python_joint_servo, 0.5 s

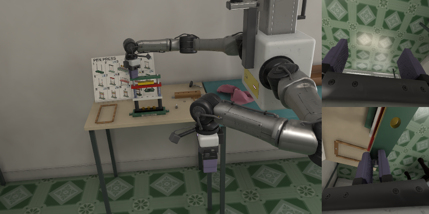R joints 77 50 -68 64 -102 96 -20, 623 -470 1010, 0 0 -100, -51 86 0, 14. L joints 66 90 -62 130 92 -93 41, 341 420 1049, 0 0 -100, 0 -100 0, 94. Torso joints 343. Base. Camera 457 1200 1628, 1 -89 -45, -100 2 -8
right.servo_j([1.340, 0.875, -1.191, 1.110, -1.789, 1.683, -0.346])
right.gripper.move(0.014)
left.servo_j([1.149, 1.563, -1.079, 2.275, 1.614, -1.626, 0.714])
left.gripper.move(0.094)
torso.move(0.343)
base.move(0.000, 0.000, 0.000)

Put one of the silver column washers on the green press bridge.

right.servo_j([1.340, 0.863, -1.194, 1.099, -1.793, 1.679, -0.343])
right.gripper.move(0.000)
left.servo_j([1.150, 1.563, -1.078, 2.274, 1.614, -1.627, 0.712])
